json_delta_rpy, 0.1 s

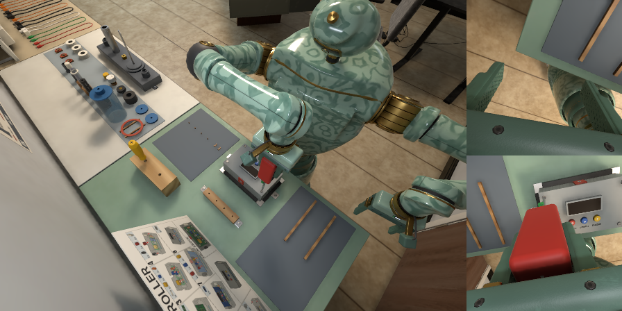R 461 8 1106, 0 0 -100, -14 -99 0, 42. L 375 334 986, 0 1 -100, 0 -100 -1, 90. Base. Camera 735 71 1616, -42 -28 -86, -56 83 0

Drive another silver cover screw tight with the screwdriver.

{"right": {"grip": 0.29}}
